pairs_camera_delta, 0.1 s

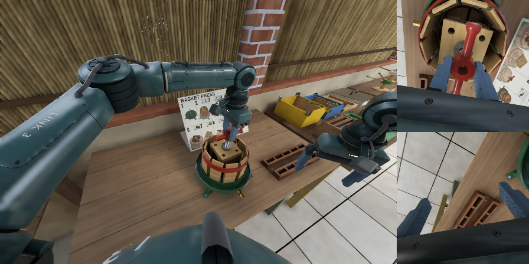R 356 120 381, 0 76 65, -91 -28 32, 106. L 112 9 487, 0 77 64, -41 -59 70, 33. Base. Camera 570, 0 -77 -64

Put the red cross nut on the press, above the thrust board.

R: position x=+0 y=+0 z=+0 | L: position x=+0 y=+0 z=+1 rotation rx=+0.0 ry=+0.0 rz=+0.1 grip=-33
